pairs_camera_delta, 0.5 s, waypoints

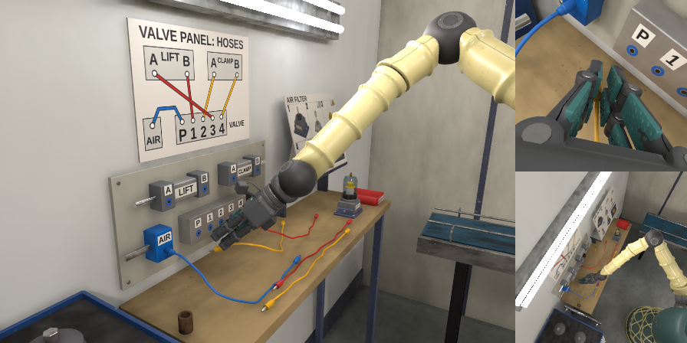R -83 159 874, -75 62 24, 11 -24 97, 10. Camera 485, 0 -97 -24

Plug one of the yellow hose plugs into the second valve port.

position x=+30 y=-32 z=+43 rotation rx=+2.6 ry=+16.0 rz=+13.3 grip=-9
